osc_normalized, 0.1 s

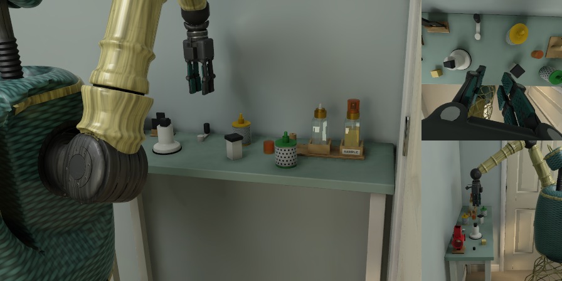R 656 5 221, 0 -1 -100, 3 -100 1, 36. Camera -430 -871 544, 74 58 -34, 60 -80 -7

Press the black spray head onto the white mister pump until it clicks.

[-0.066, 0.153, -0.053, 0.002, -0.001, 0.265, 0.36]
